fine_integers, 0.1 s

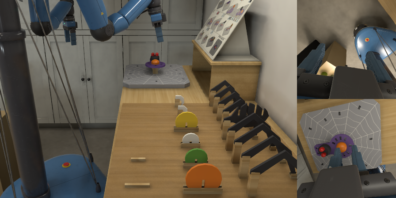R 533 -140 207, 20 -8 -98, -53 -85 -3, 25. L 270 420 126, 0 1 -100, 0 -100 -1, 94. Base. Camera -279 -1286 470, 50 77 -38, 84 -54 1
53336,-13964,20698,29778,-8573,3305,2490,27012,42020,12612,-31364,20,-45,9400,0,0,0

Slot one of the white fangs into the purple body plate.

51036,-19701,18881,29808,-8566,2612,2490,27036,42020,12606,-31354,20,-40,9400,8,13,1
